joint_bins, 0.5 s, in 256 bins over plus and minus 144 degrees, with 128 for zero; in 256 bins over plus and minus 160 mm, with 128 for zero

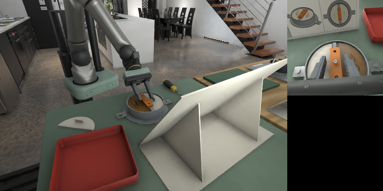R joints 15 20 29 126 -118 34 -47, 601 16 62, 78 -25 -58, -30 -95 0, 41. Torso joints 417. Base. Camera 981 -338 388, -63 57 -52, 68 74 -1

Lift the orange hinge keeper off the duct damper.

128 129 128 128 127 128 129 1 128 128 128 128
